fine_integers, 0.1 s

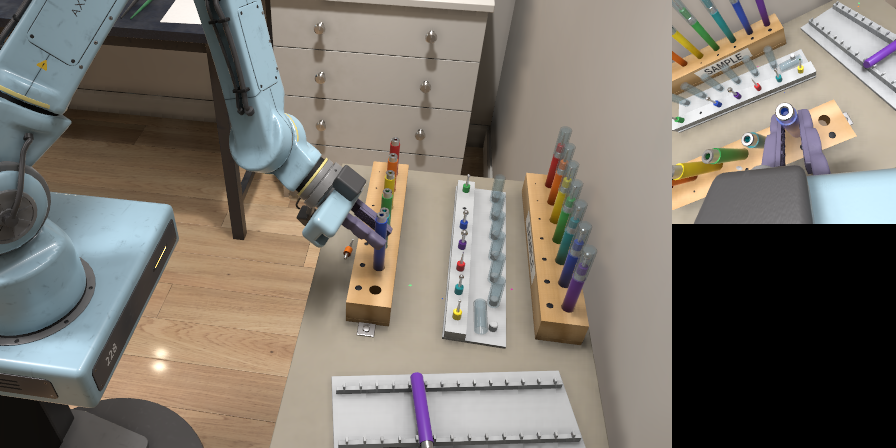R 513 136 102, 83 -21 -52, -25 -97 -1, 15. Camera 546 -500 684, -11 74 -67, 99 15 1
51275,13623,10178,26244,-3430,14681,1453

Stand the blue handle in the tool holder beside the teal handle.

51275,13624,8980,26247,-3427,14657,28
